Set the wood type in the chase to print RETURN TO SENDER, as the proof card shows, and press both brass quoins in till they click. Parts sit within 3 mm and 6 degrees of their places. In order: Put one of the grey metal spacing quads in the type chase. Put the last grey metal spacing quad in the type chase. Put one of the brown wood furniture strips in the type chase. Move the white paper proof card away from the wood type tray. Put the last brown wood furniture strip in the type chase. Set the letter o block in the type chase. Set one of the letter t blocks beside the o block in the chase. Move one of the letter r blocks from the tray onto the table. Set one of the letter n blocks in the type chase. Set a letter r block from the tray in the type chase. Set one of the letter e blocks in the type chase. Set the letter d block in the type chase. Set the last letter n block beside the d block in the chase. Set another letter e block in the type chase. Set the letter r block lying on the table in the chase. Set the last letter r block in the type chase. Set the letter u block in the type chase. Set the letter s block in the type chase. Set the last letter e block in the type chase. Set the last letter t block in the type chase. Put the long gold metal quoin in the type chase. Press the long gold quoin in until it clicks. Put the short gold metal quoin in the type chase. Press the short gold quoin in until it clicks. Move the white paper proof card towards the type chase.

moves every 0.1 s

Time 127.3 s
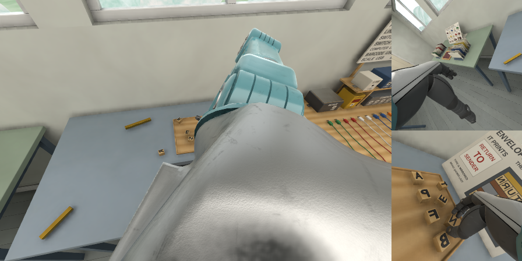C551 R531666380500600500577500564030t515524624i524569625m507570625e538552363 L380579195500600500594500466096t515512623i521394624m504394625e425578136 E430551

Rt500505500i500495500m500495500
Rt500504500i500495500m500495500
Rt500502500i499499500m500499500
Rt501507498i499497499m499498499
Rt501512496i499496498m499496497
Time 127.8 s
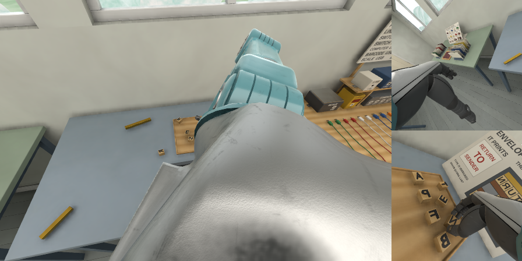C550 R530666381500600500577500564025t515526625i524566626m507566626e538552364 L380579195500600500594500466096t515512623i521394624m504394625e425578136 E430551

R500500500500501500500t501513496i499494498m500494497
Rt501513497i499493498m500493498
hold
R500498500
R500494500
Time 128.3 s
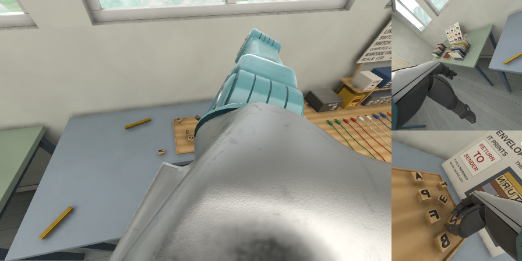C550 R530666380500600500577500563023t515528624i524566625m506566625e538552364 L380579195500600500594500466096t515512623i521394624m504394625e425578136 E430551

R500488500
R500482500
R490479495500496500500
R474480485500489500500
R458484474500483500500
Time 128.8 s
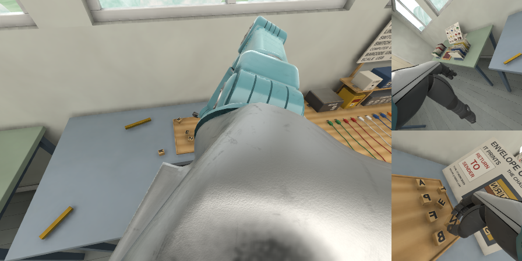C551 R527658379500600500575500567023t515528624i524566625m506566625e539546364 L380579195500600500594500466096t515512623i521394624m504394625e425578136 E430551

R448489466500479500500
R446493459500477500500
R449495454500475500500
R456497447500474500500e484535497
R463499441500474501500
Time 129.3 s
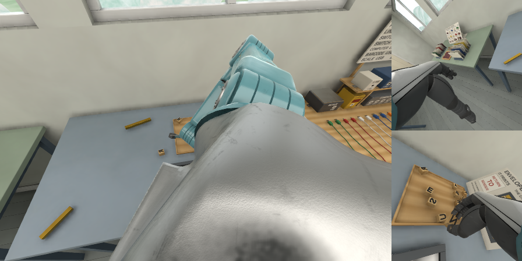C551 R500653356501600500538499592023t515528624i524566625m506566625e534558363 L380579195500600500594500466096t515512623i521394624m504394625e425578136 E430551

R472500436499474501500
R483502433499474500500
R490505433500476500500
R495507435500478500500e484546476
R499508447499482500500e486537477
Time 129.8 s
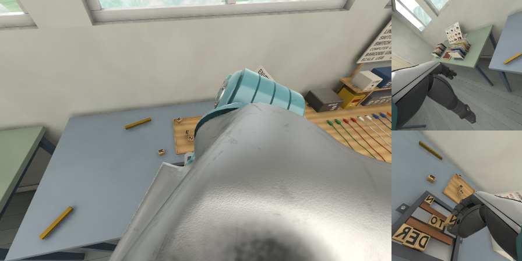C551 R491654321501600500494500600023t515528624i524566625m506566625e526582354 L380579195500600500594500466096t515512623i521394624m504394625e425578136 E430551

R500510465500488501500e490525483
R501509481500494500500
R500504492499498500500
hold
hold
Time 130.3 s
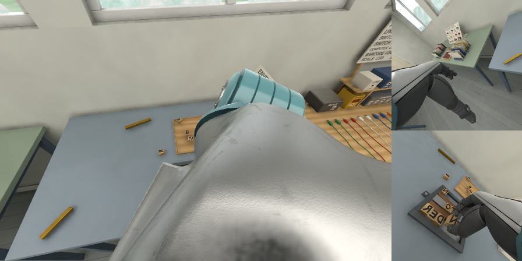C550 R491657311500600500482500598023t515528624i524566625m506566625e523590349 L380579195500600500594500466096t515512623i521394624m504394625e425578136 E430551

R501508501t500512497
R501515501
R501517500500499500500
R500514500
R499509500
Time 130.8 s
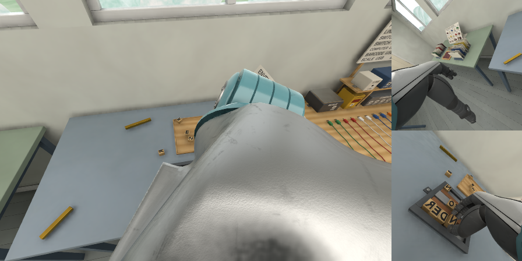C550 R492664311500600500482500598023t515528624i524566625m506566625e523591348 L380579195500600500594500466096t515512623i521394624m504394625e425578136 E430551

R497505500t500509498i500495499m500495498
R497502499t500503500i500498500m500498500
R498500500t500499500i500501500m500501500
R499500500t500499500i500502500m500502500
Rt500499500i500503500m500502500
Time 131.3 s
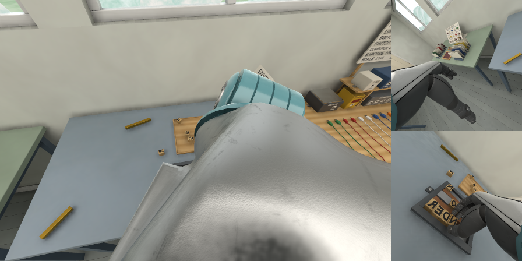C550 R491665311500600500482500598027t514525625i524567625m507567625e523592348 L380579195500600500594500466096t515512623i521394624m504394625e425578136 E430551

Rt500498500i500503500m500503500
Ri500503500m500503500
Rm500504500
Rm500502500
R500498500
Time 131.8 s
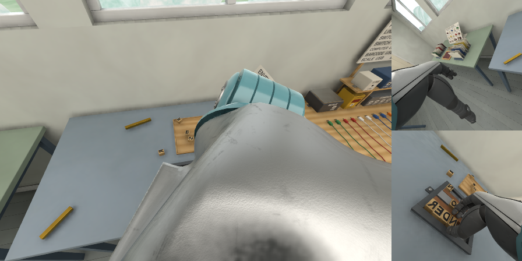C550 R490665311500600500482500598032t514524625i524570625m507571625e523592348 L380579195500600500594500466096t515512623i521394624m504394625e425578136 E430551

R500495500
R500490500
R500484500t501499500
R500481509500501500500t501498500i500502500m500502500
R499482526500503500500
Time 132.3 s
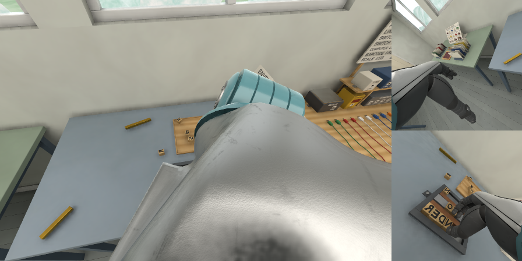C550 R490658313500600500482500598033t515523625i524571625m507571625e524589350 L380579195500600500594500466096t515512623i521394624m504394625e425578136 E430551

R498485543500505500500m500501500e509463525
R498488554500507500500e511455526
R498491559500507500500e513452523
R497494561500507500500
R497496562500507500500
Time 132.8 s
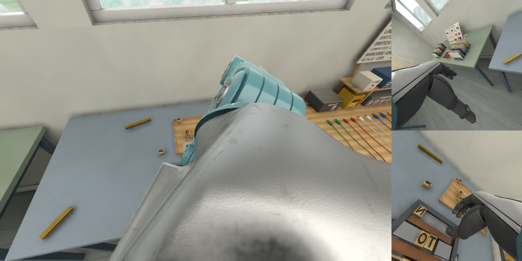C550 R489653340500600500493500600035t515522625i524572625m507572625e530567362 L380579195500600500594500466096t515512623i521394624m504394625e425578136 E430551

R498498562500508500500
R498500562500508500500
R497501562501508500500
R498503560501507500500
R498506555500506500500
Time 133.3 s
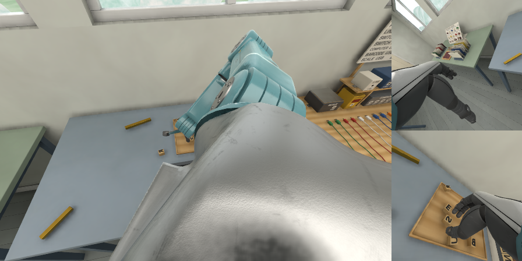C550 R488653369500600500506500600035t515522625i524572625m507572625e534554364 L380579195500600500594500466096t515512623i521394624m504394625e425578136 E430551

R498508544500505500500
R499509528501504500500
R500507514
hold
hold
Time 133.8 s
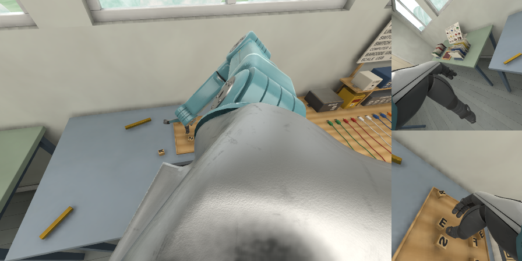C551 R487657386500600500513500599035t515522625i524572625m507572625e533555364 L380579195500600500594500466096t515512623i521394624m504394625e425578136 E430551

hold
R500501500
R499503500
R496512500
R493521500
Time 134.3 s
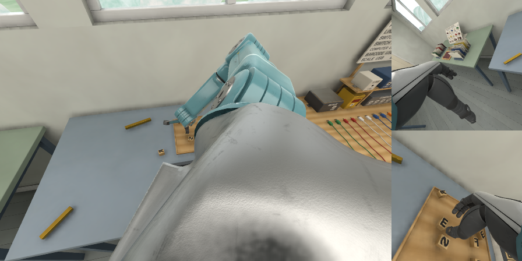C550 R487659386500600500513500599035t515522625i524572625m507572625e532557364 L380579195500600500594500466096t515512623i521394624m504394625e425578136 E430551

R495523501
R497518501t500504500i500497500m500497500
R498510500t500506500i500495500m500495500
Rm500495500
Rt500505500i500495500m500495500
